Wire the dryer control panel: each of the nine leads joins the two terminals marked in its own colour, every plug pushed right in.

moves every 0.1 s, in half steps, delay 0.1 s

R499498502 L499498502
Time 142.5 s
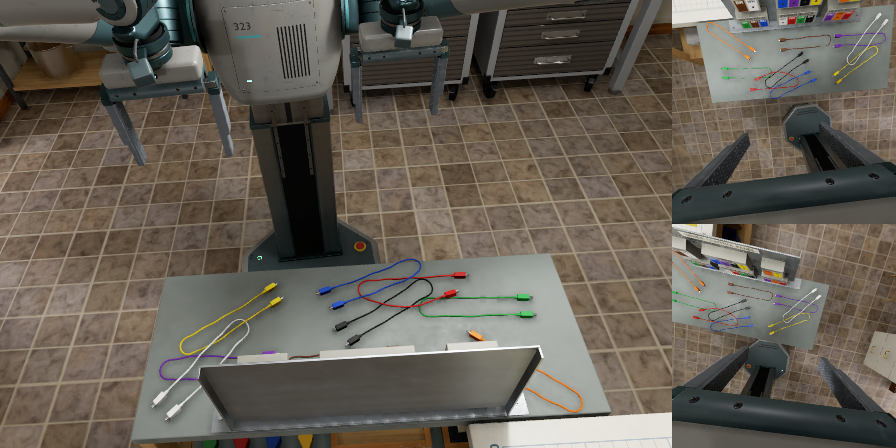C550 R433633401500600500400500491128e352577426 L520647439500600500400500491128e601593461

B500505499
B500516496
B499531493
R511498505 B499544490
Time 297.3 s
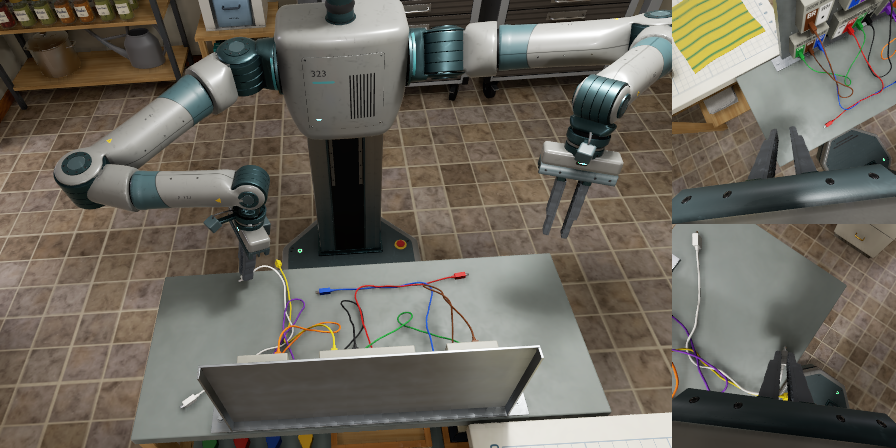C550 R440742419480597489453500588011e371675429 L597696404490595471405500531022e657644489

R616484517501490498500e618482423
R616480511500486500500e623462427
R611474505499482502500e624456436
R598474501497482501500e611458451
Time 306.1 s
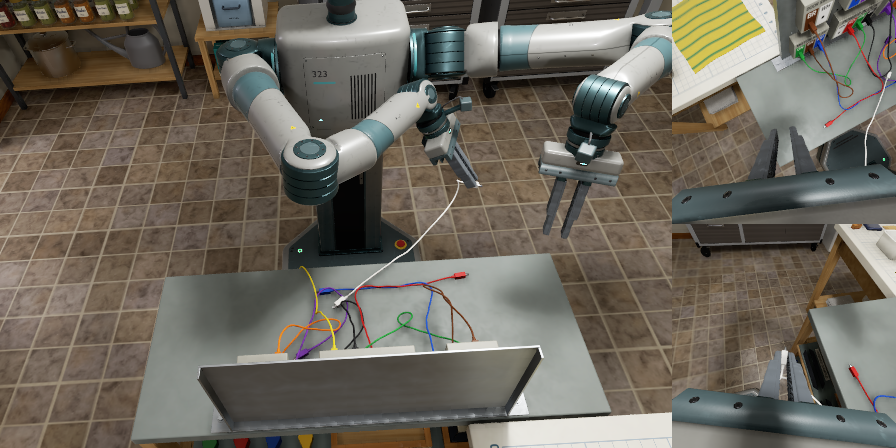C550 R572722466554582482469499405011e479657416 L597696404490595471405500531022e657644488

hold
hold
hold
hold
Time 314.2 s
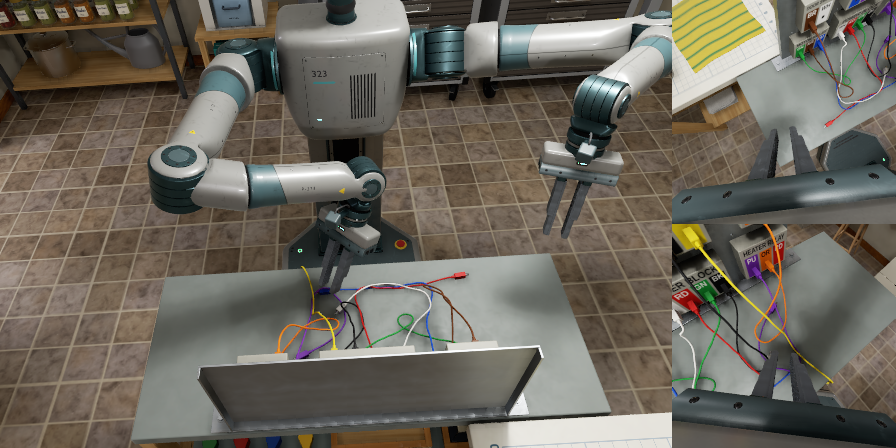C550 R483734401468589468429500570022e424652408 L597696404490595471405500531022e657644489

R497504503
hold
hold
R501496503502492501500
R504494501502482501500
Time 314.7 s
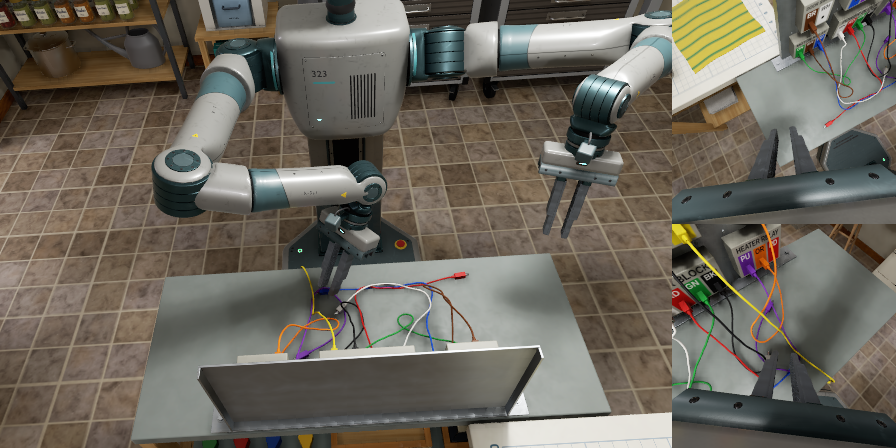C550 R483734401468589468429500571022e424652408 L597696404490595471405500531022e657644489

R504492499501476498500
R504492501501476498500
R502494501500484500500
R500496500500492500500
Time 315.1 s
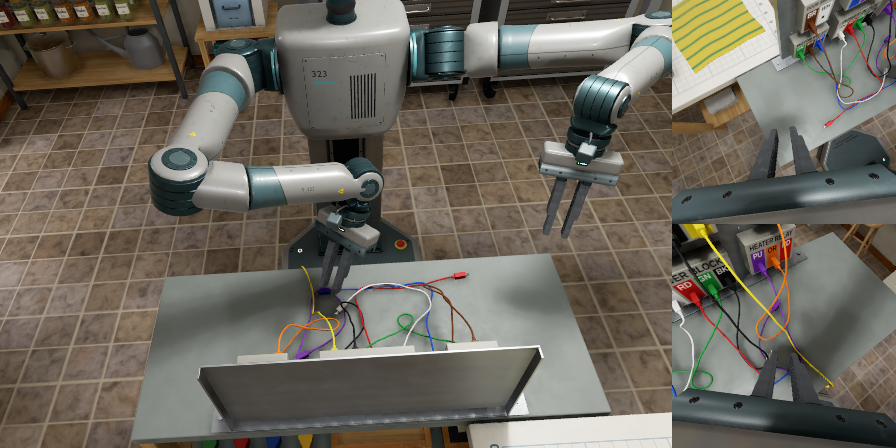C550 R484733401472589464421500561022e422651408 L597696404490595471405500531022e657644489

hold
hold
hold
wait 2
R499514504500502500500
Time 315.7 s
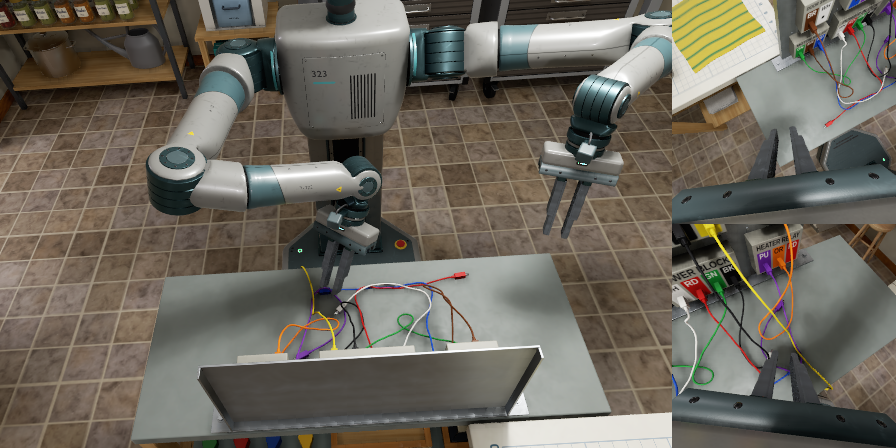C550 R484733401473589464420500559022e422651408 L597696404490595471405500531022e657644489

R499532502500504500500
R502546501500506500500
R506548495498508499500
R516536488
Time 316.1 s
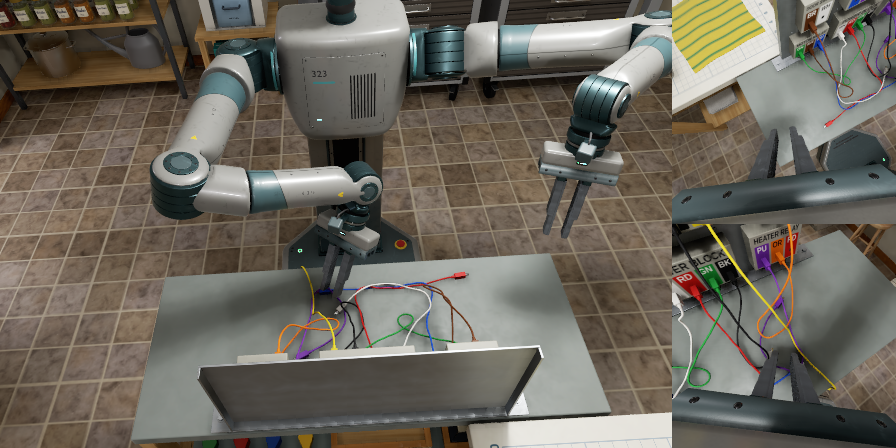C550 R485739400472589465421499561022e424656407 L597696404490595471405500531022e657644489

R527524481
R527516481e532510497
R519518485500500500500
R511520493
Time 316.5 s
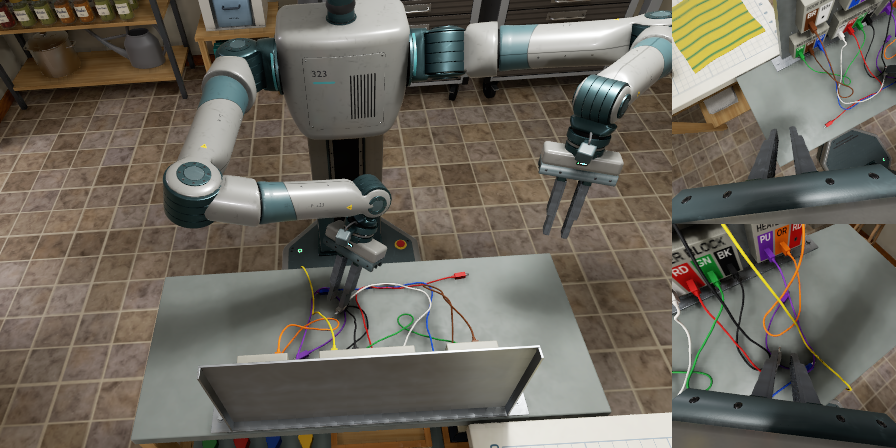C550 R489744397471589465422500563022e429659407 L597696404490595471405500531022e657644489

R503520497
R500514500
hold
hold
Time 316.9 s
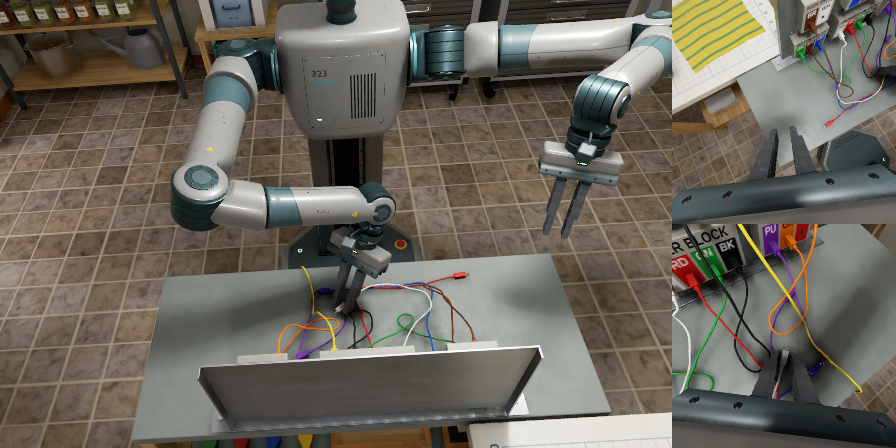C550 R490747396471589465422500563022e430661407 L597696404490595471405500531022e657644489

hold
R497498503500500500478
hold
hold
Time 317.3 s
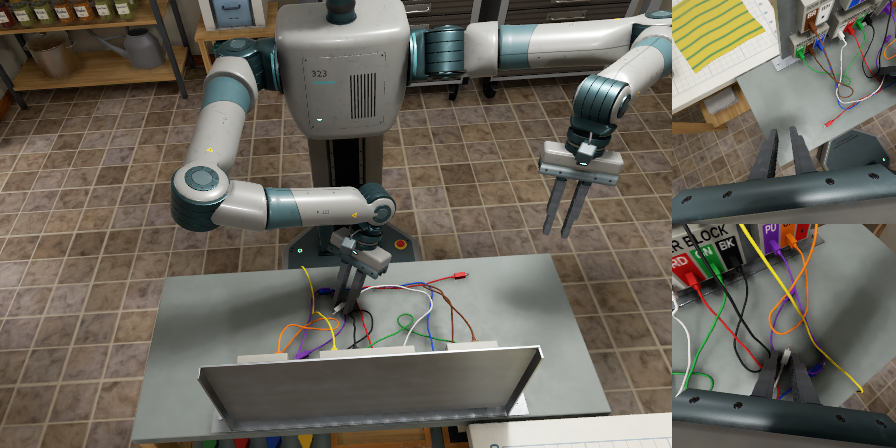C550 R490747396471589465422500563011e430661407 L597696404490595471405500531022e657644489

hold
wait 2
R499472502
R499446502
R499420502
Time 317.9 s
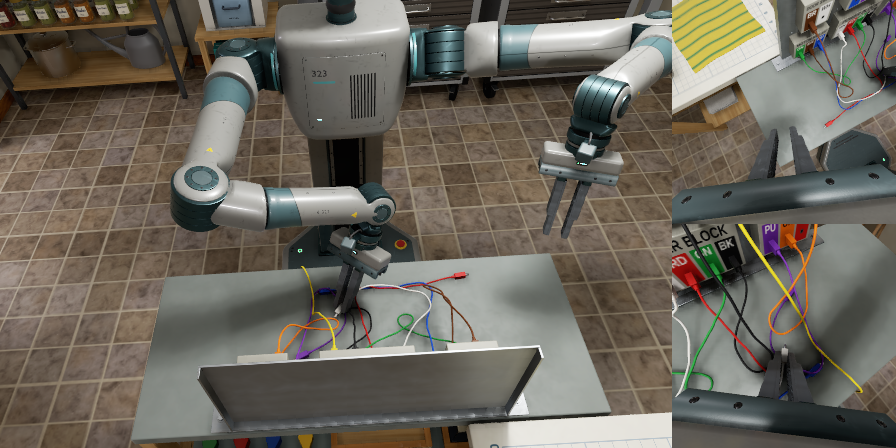C550 R490745396471589465422500563011e429659407 L597696404490595471405500531022e657644489

R500408500e492436506
R516400490499492502500
R538400480497482501500
R564408468495472503500
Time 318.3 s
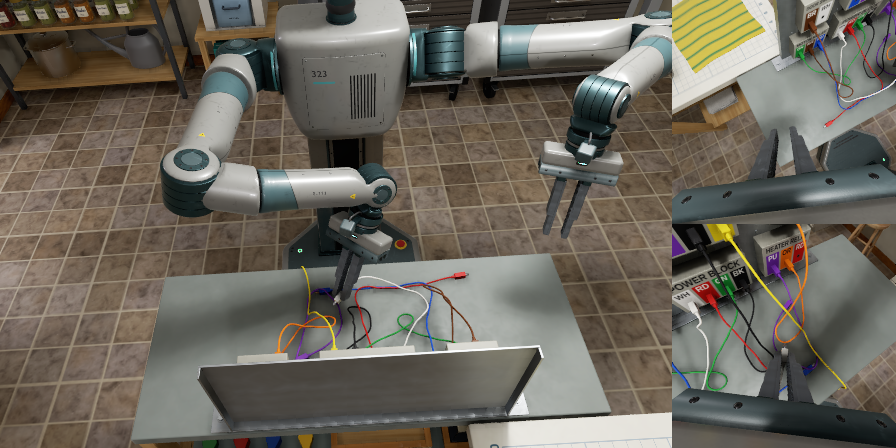C550 R492729395472589464421500561011e430647408 L597696404490595471405500531022e657644489

R584420459495466503500
R599434449492460504500
R607446445493458502500e569472507
R612460442491456501500e567482506
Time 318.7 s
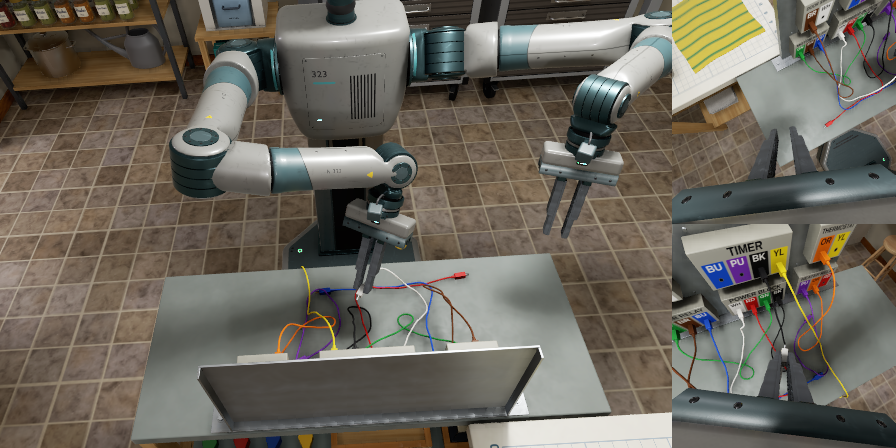C550 R507716387478587456410499543011e440640409 L597696404490595471405500531022e657644489

R612470442491456501500e565488507
R613476439492454500500
R610478436492454500500
R599482424492458500500
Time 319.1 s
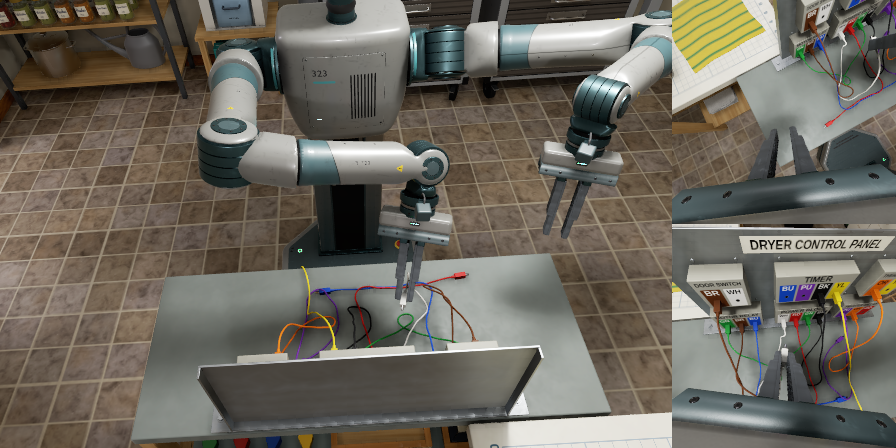C550 R527711377490585449402499518011e451639410 L597696404490595471405500531022e657644488

R580488416492466500500
R553496418494476498500e529520501
R530502430495486496500e519518500
R510504453
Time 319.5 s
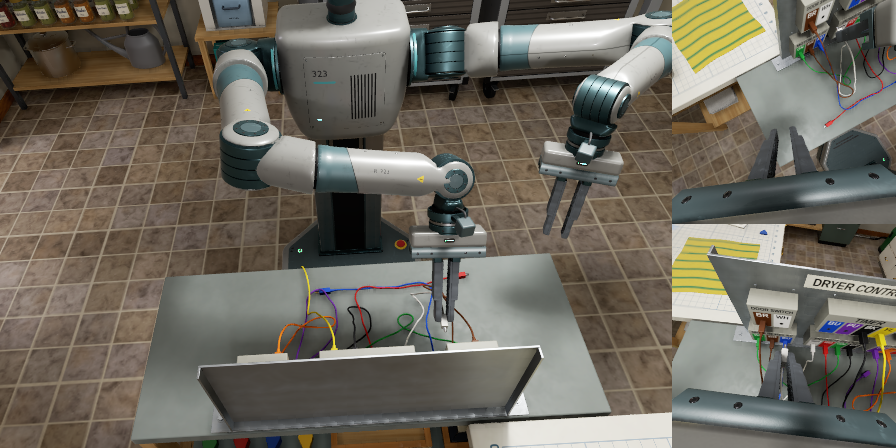C550 R541709363500584445400499499011e457641411 L597696404490595471405500531022e657644488

hold
hold
hold
hold
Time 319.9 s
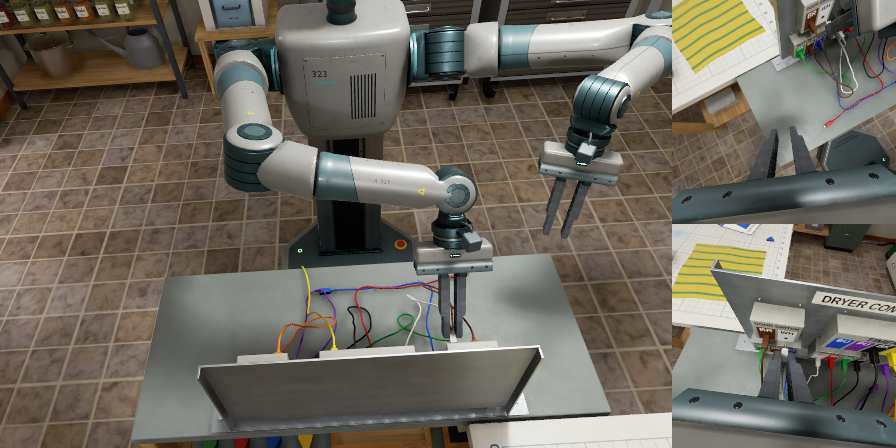C550 R542710358502583444400500497011e457642411 L597696404490595471405500531022e657644488

hold
hold
hold
hold
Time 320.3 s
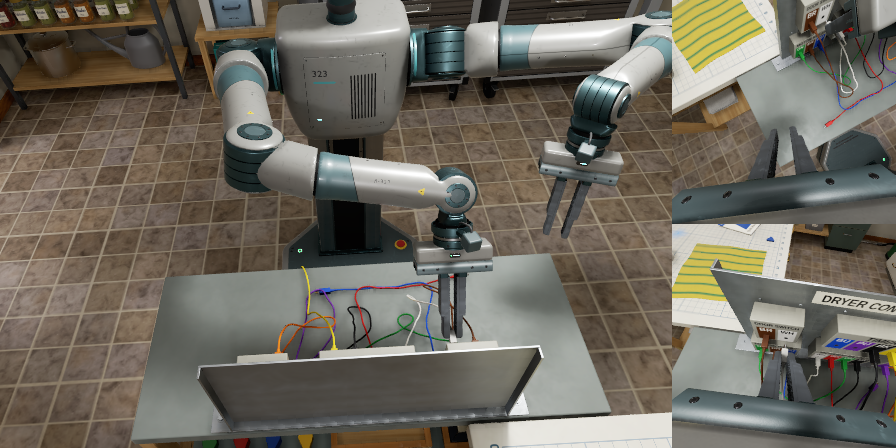C550 R542710358502583444400500497011e457642411 L597696404490595471405500531022e657644488

R499498496500498500500
R499498489
R499498483
R500496481
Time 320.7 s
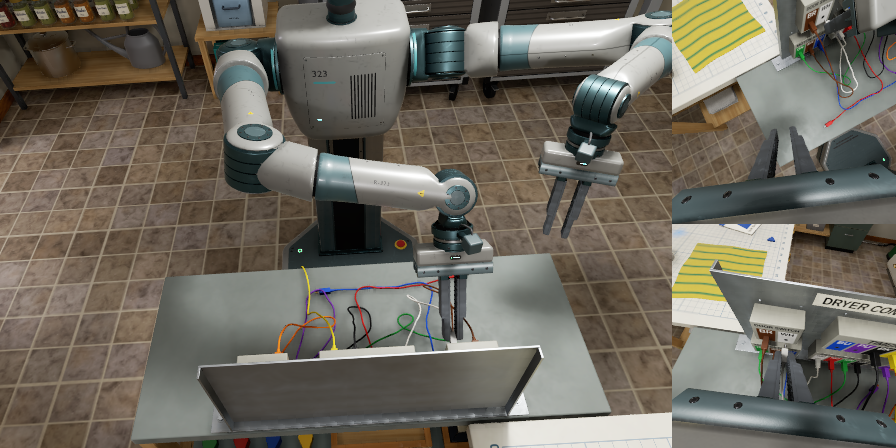C550 R542710356502583444400500496011e457643411 L597696404490595471405500531022e657644488

R498496479
R499496477
R498498472
R499498468
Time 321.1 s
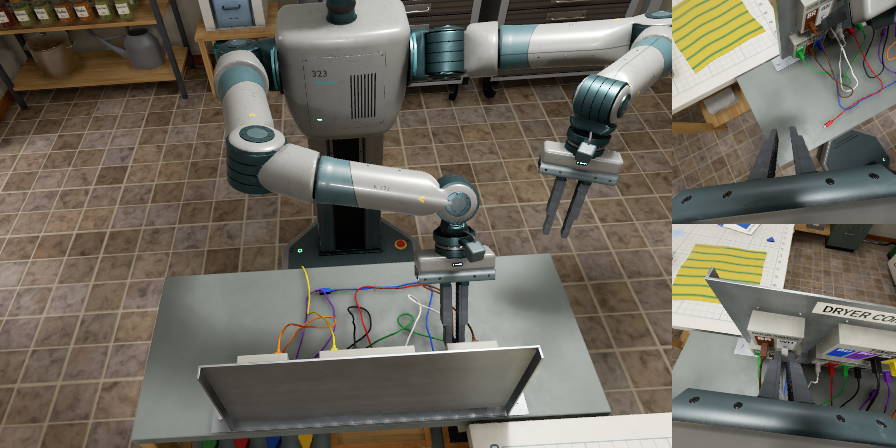C550 R542710353502584446400500496011e458644411 L597696404490595471405500531022e657644488

R499498470
R498498480
R498498493
R498498508
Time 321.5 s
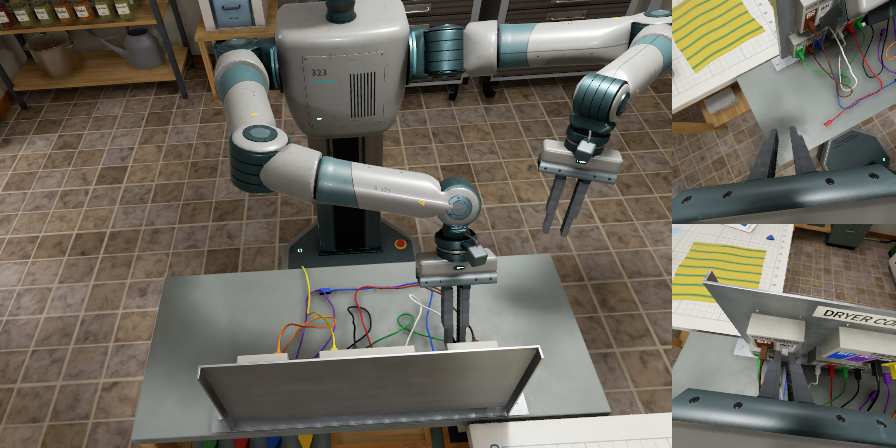C550 R542710353502584446400500497011e459645411 L597696404490595471405500531022e657644488

R496498511
hold
hold
hold
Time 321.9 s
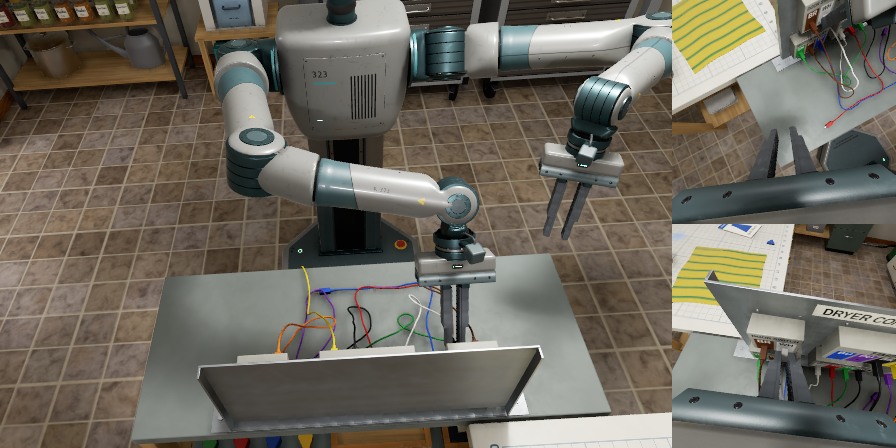C550 R542710353502583444400500496011e457644410 L597696403490595471405500531022e657644488

hold
R497496510502500501511
hold
hold
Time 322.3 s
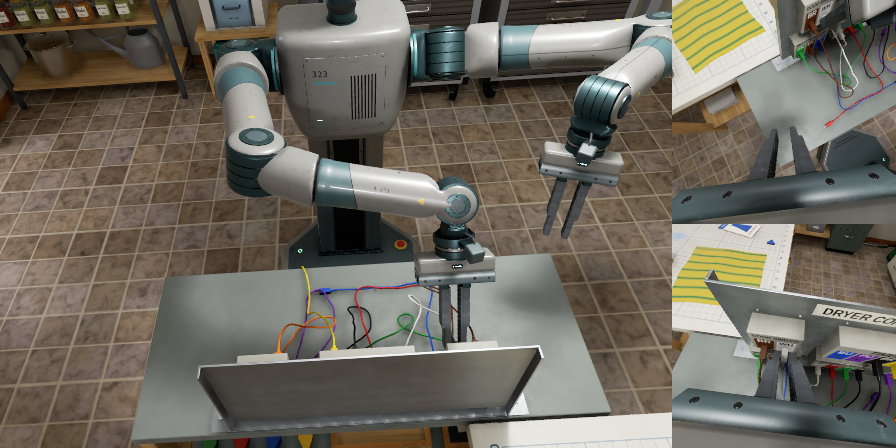C550 R542710353502583444400500496022e457644410 L597696404490595471405500531022e657644489

hold
R497496503 L494500500500502500500
R491482514e499484502 L466510502500510500500
R483464528 L434518505500520500500
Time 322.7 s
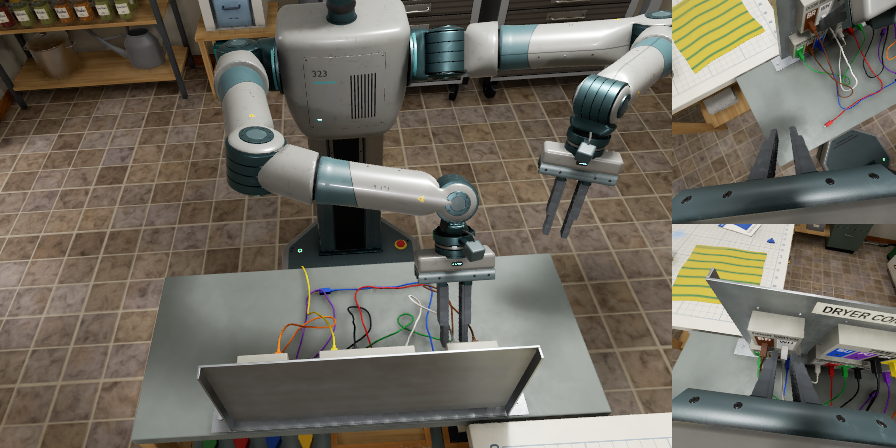C550 R542709354502583445400500496022e457643411 L596696404489595471405499533022e657644488

R457448543502498501500 L400528507501530498500
R429448553504496499500 L378534508505538497500
R404454554506492500500 L366538507508542494500e448466398
R387466549508492500500 L362538506513544493500e435464386
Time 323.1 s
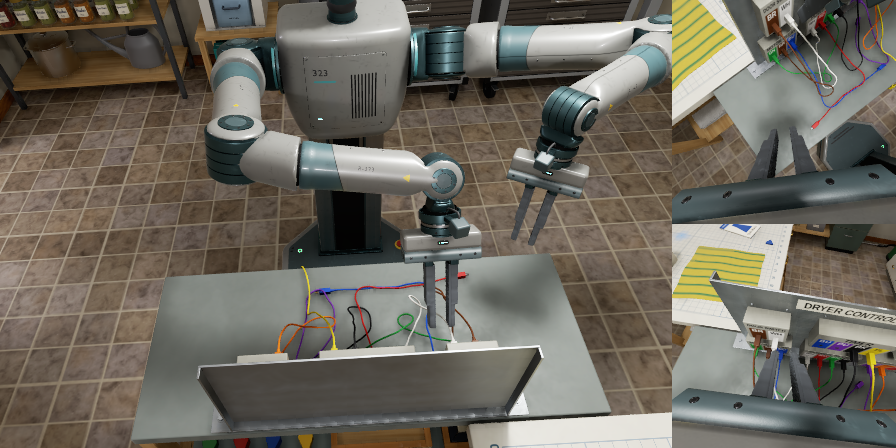C550 R532700362503584446400500494022e445636410 L577702405486596476414500552022e651639475

R377478546508492500500e375478505 L364536506513544491500e423464382
R374486543508492502500e371486511 L367536509513544491500e414472379
R372492540508490502500e370492514 L367536509509542492500e408478386
R371494538508490502500e370500521 L367536509506540494500e401486388
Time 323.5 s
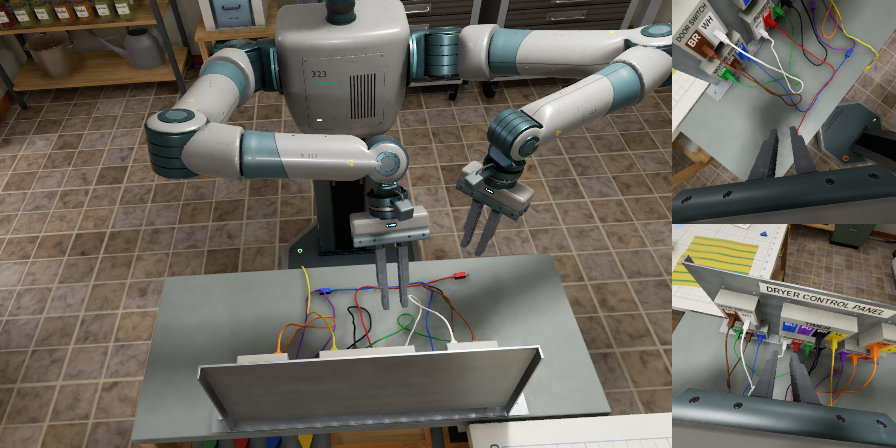C550 R511698369506586449401500488022e422633412 L553709405486598487431500572022e636633454

R371496538510492501500e368504528 L365538509503540497500e400496396
R371498538510492501500e370508535 L364536508499538502500e404506405
R372496536508492502500e372510542 L364538508496536507500e413520417
R372496536508490502500e374512549 L362538508491534514500e419528429
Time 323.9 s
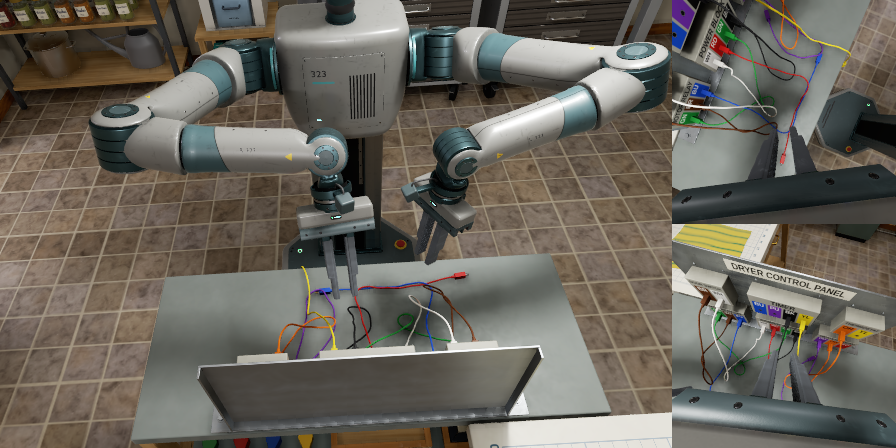C550 R488697375508588454401500483022e399633418 L529716407485598491450500586022e619633437

R372496536508490502500e376514556 L362538508489532522500e431540439
R374496536510492503500e380516563 L360538507487530527500e442548444
R374496536508492502500e385518569 L362538508487528534500e450564453
R374496536508492502500e389520575 L366542507489528536500e456576459
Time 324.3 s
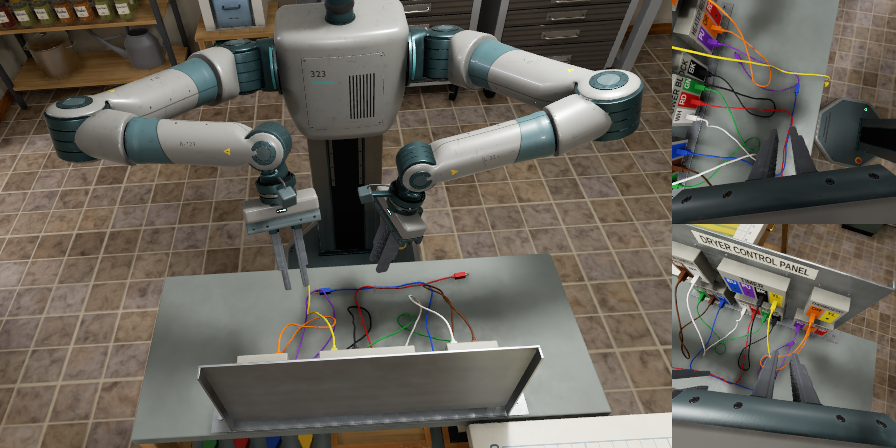C550 R466697381510590458403500477022e377636429 L505723408469595489467500594022e607640427

R374496536508492502500e393524582 L375542505490528539500e467586465
R374496536508492502500e401528584 L388544505491526537500
R376498535510492503500e406528588 L415542505492524531500
R376498535507490504500e415526591 L444538504495522524500
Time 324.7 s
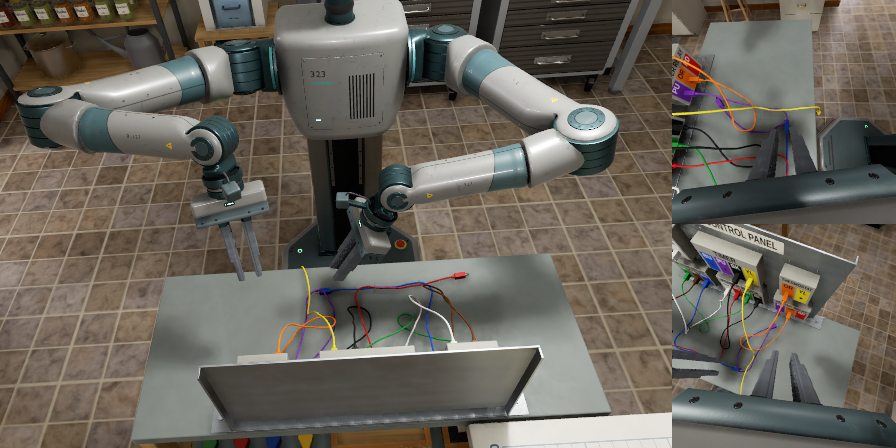C550 R443696387511592463404500472022e357640445 L484731409449586492483499599022e601654421

R376496535507490504500 L472526502497514516500
R376494537507490504500
R376494537508492502500
R381496534508492502500
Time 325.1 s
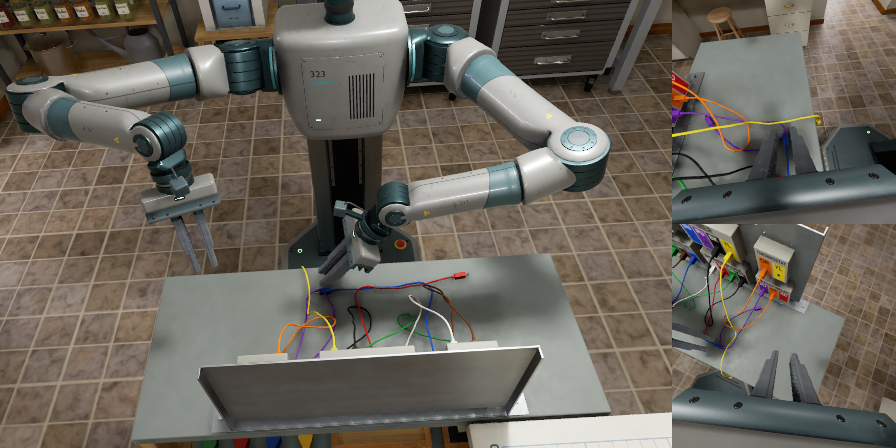C550 R421696393512594467406500466022e344646462 L480735409443582494489499599022e601660421

R394498530507494504500
R415498526505494504500
R447498517
hold
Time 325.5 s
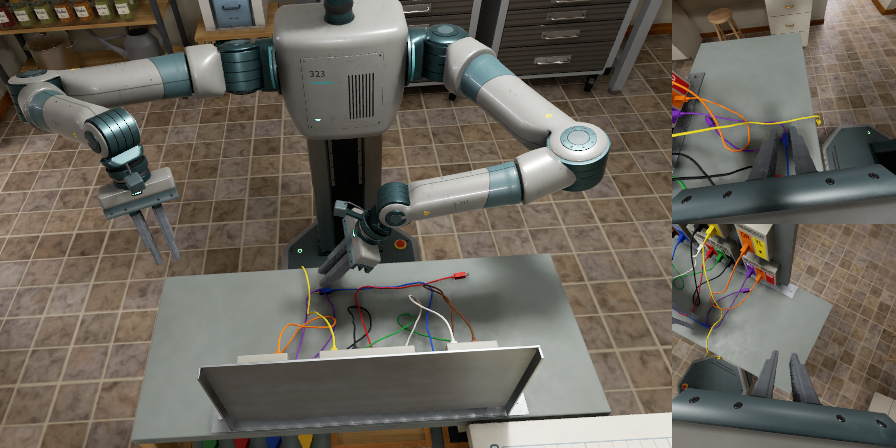C550 R404696398512595471407500462022e337651475 L480735409443582494489500599022e601660421

hold
hold
hold
hold
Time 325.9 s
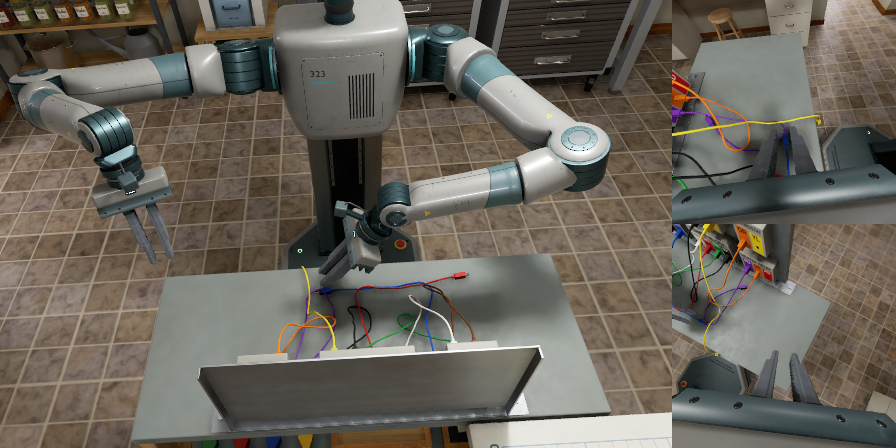C550 R404696398512595471407500463022e337651475 L480735408443582494489499599022e601660421

R503496503
R506496502 L503498503
R506496502
hold
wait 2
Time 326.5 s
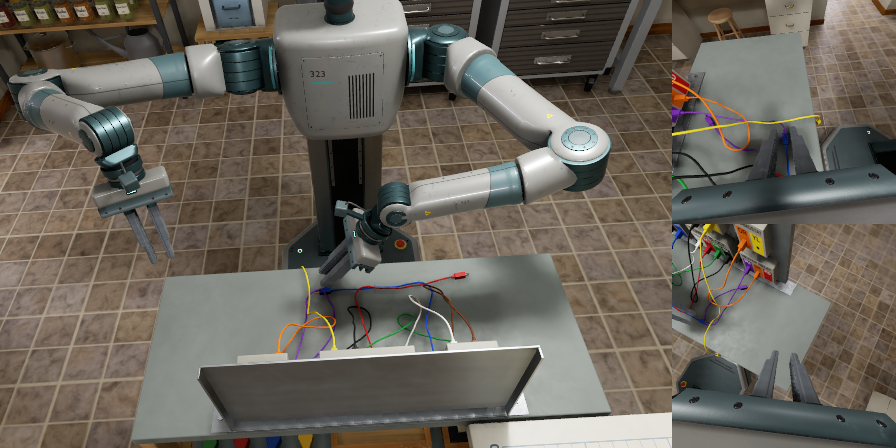C550 R404696398512595471407500463022e337651475 L481735409443582494489499599022e602660421

L518498503498502499500
L532502504498504499500
L537518503
L528536504
L515546505
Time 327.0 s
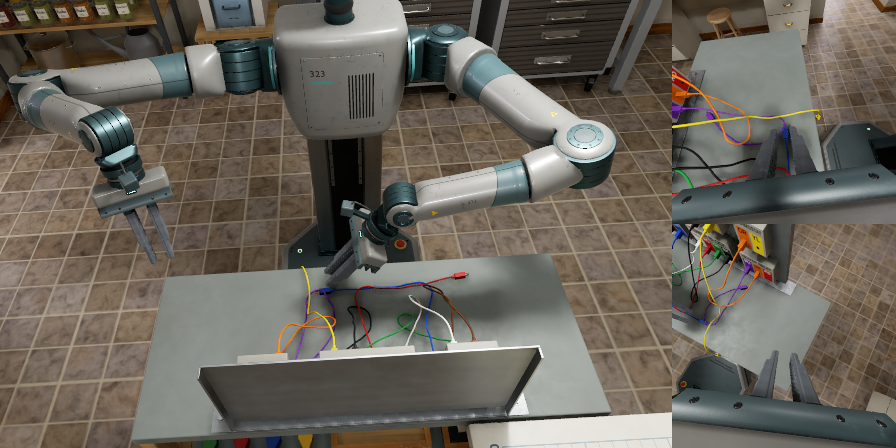C550 R404696398512595471407500463022e337651475 L485737409443582495491500600022e606662423

L506546502
L497540501
L493530502
L485518502
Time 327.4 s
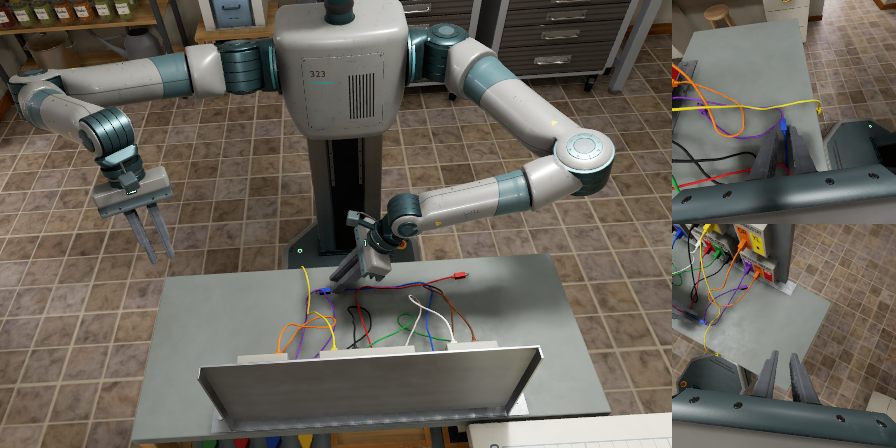C550 R404696398512595471407500463022e337651475 L486745409443582495491500600022e605667423

L479508500
L477504499
L479504500
hold
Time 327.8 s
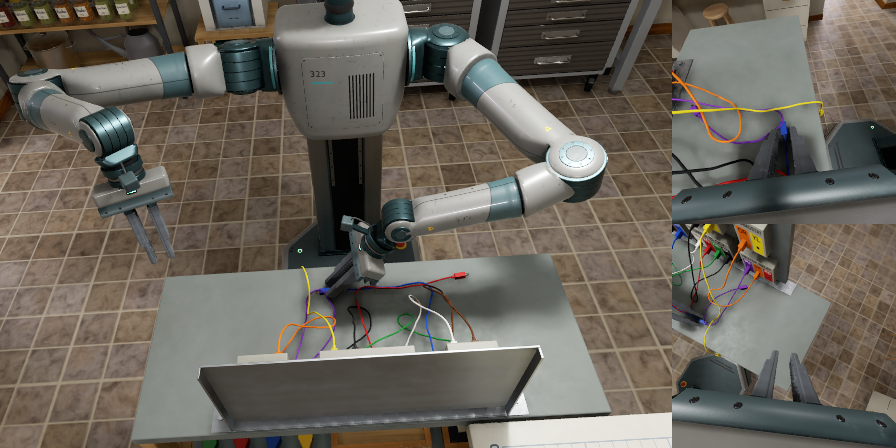C550 R404696398512595471407500463022e337651475 L482747408443582495491500600022e602669421

L495502503
hold
hold
L501498503
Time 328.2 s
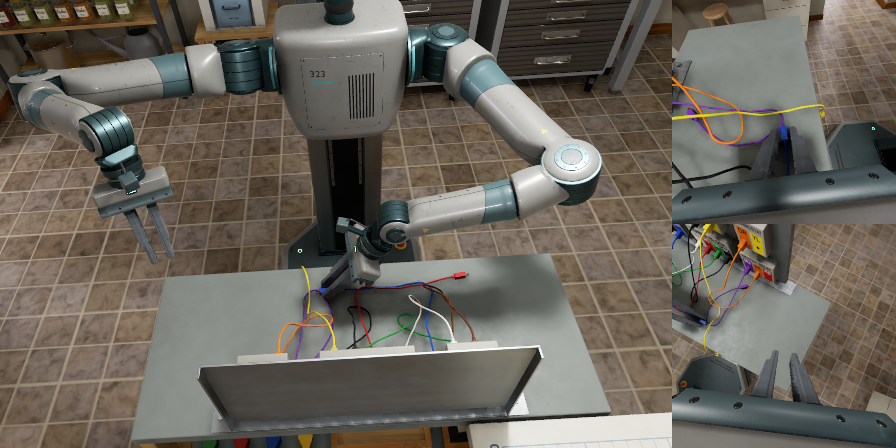C550 R404696398512595471407500463022e337651475 L481747408443582495491500600022e601669421

L501498503500502500478
hold
hold
hold
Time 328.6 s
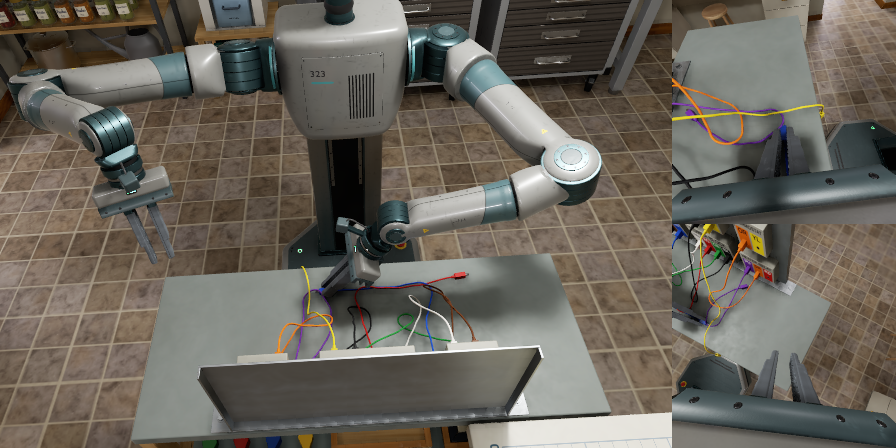C550 R404696398512595471407500463022e337651475 L481747408443582495492500600011e601669420

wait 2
L519492514
L534484525e533484514
Re503492497 L543470530
L540458527
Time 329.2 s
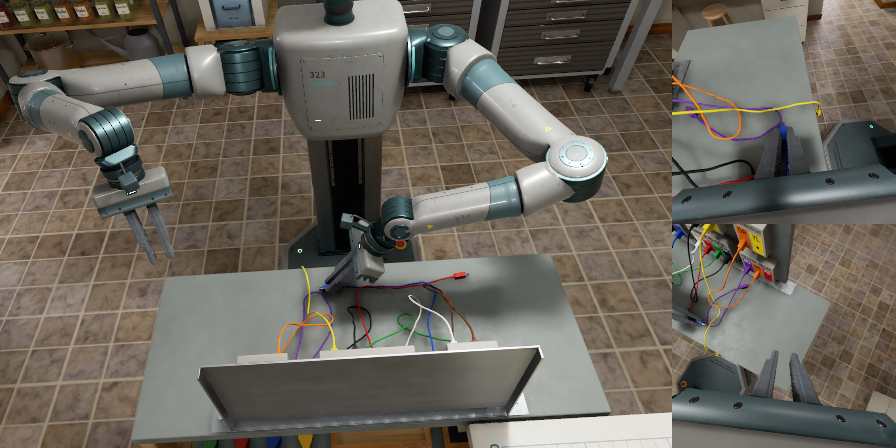C550 R404696398512595471407500463022e337651475 L484746411443582495492500600011e603668422

L531444520
L527440515502498501500
L524430503500492500500
L528424492500486500500
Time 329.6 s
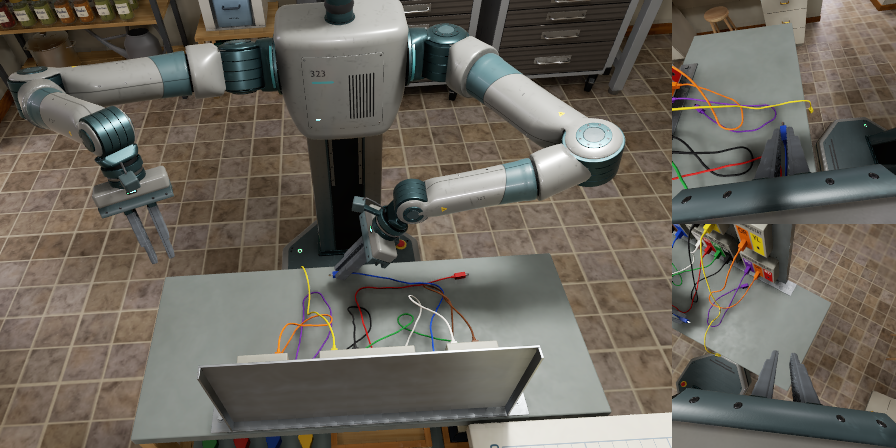C550 R404696398512595471407500463022e337650475 L490735414443582494490500599011e611660426

L534420471500474500500
L538420453500464500500
L540426439500456500500
L537434434500454500500
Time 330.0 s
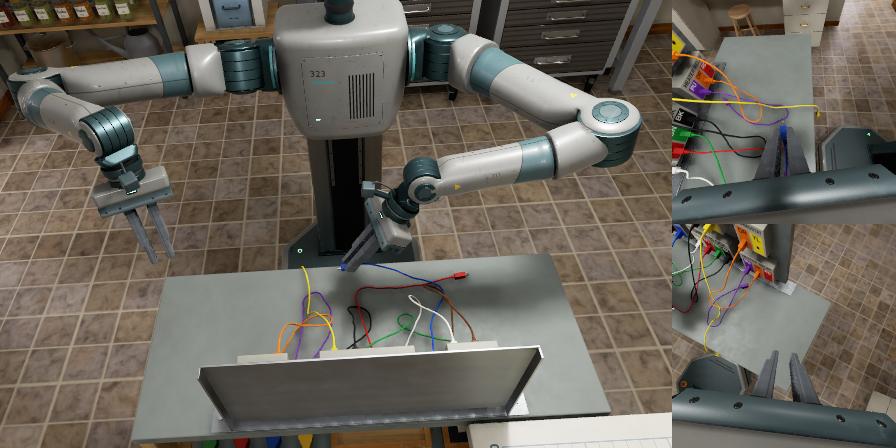C550 R404696398512595471407500463022e337650475 L496722407445582484471500596011e616652430

L535448433500454500500e509466511
L534460437500454500500e502472507
L533470441498454499500e497480501
L531478447498454499500e492486498
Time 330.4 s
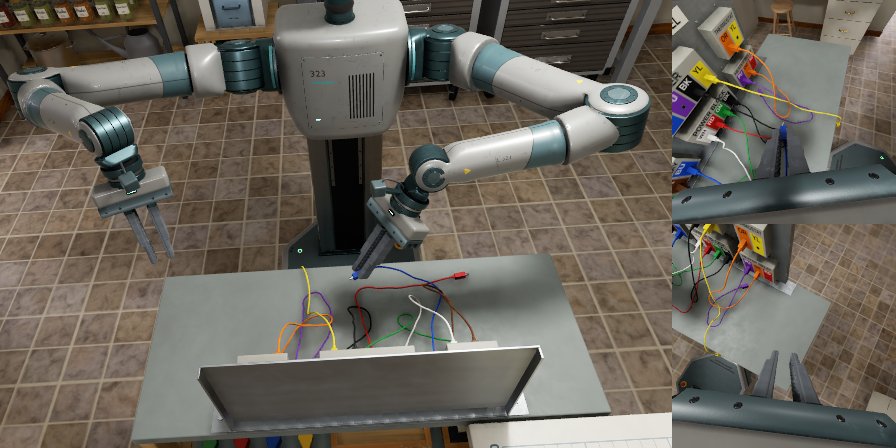C550 R404696398512595471407500463022e337650475 L502714395452582469446500584011e617646432

L529482448498454499500e487486494
L527488452500454500500
L525490453500454500500
L524488457500454500500
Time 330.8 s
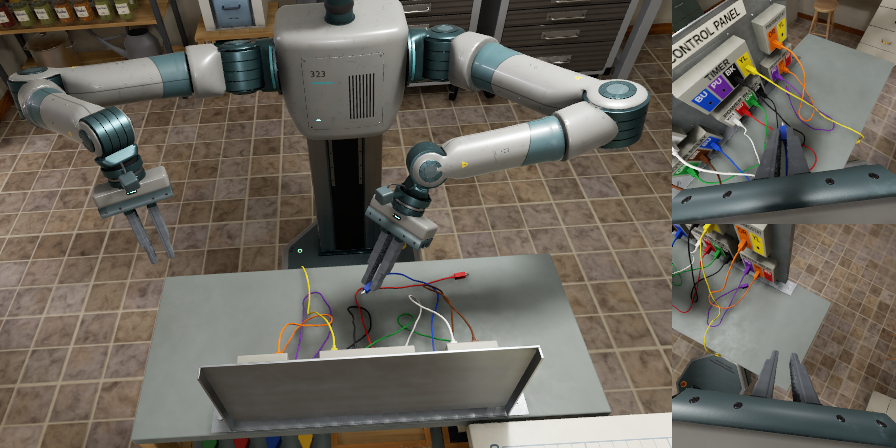C550 R404696398512595471407500463022e337650475 L506712387461582458427500568011e616644431

L523488459498452499500
L523488459498452499500
L523488459498454499500
L522488456500454500500
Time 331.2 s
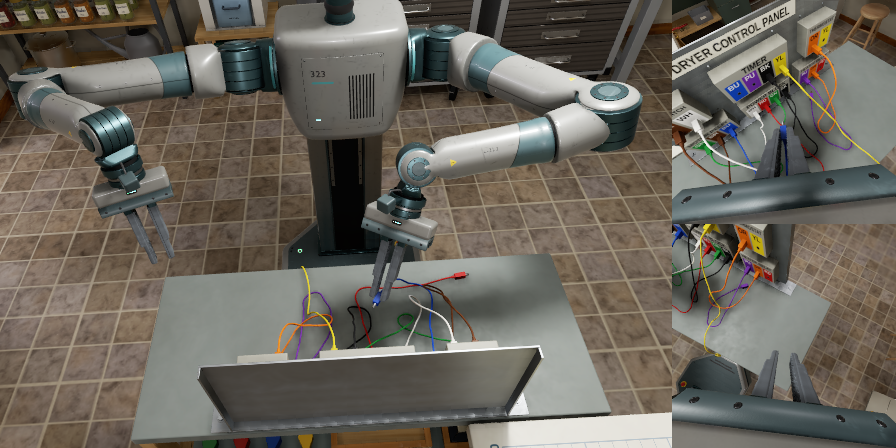C550 R404696398512595471407500463022e337650475 L510710378477582448409500541011e609643427

L522488455500454500500e460490479
L522490448500454500500e456490478
L523492440498454499500e453492477
L521496433498458499500e451498476
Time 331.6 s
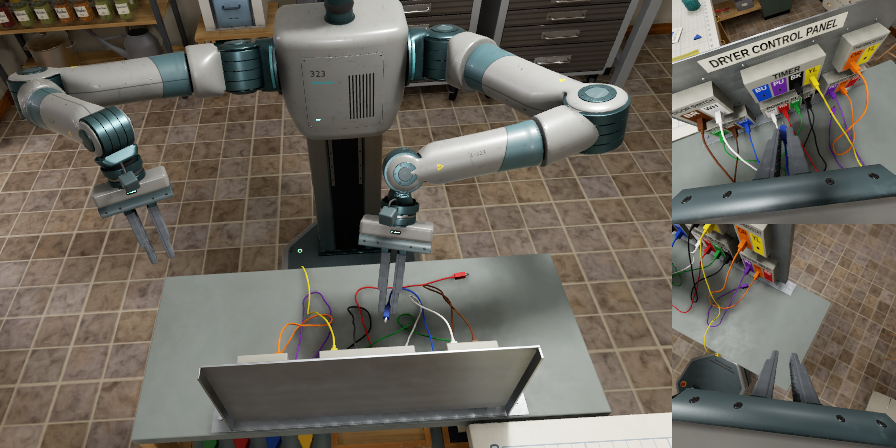C550 R404696398512595471407500463022e337650475 L514708369492582444401500515011e602641424

L517500430498466499500e456502480
L512504435498476499500
L509504457
L504500480
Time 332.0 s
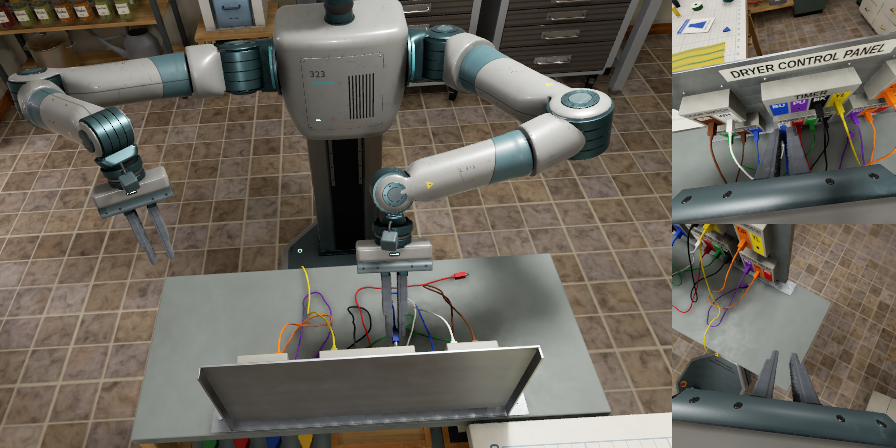C550 R404696398512595471407500463022e337650475 L516709357502582443400501498011e595641421

hold
hold
L501498503
hold
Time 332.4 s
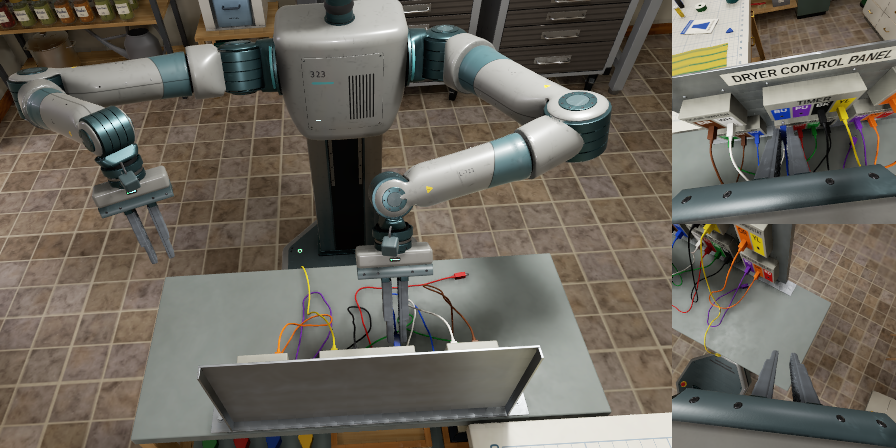C550 R404696398512595471407500463022e337650475 L516709356502582443400500497011e595642421

hold
hold
L503498497
L504498489499498502500
L503498484
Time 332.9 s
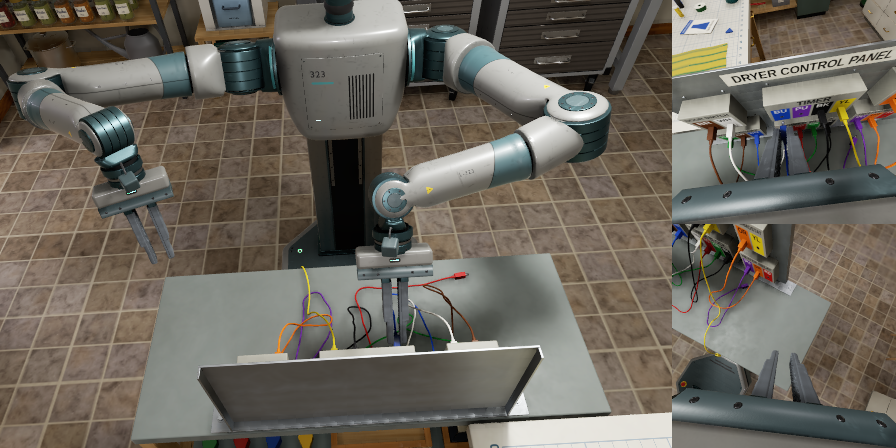C550 R404696398512595471407500463022e337650475 L516709355502582443400500497011e595642421

L501498482
L502498480500500500500
L503498478
L503498470
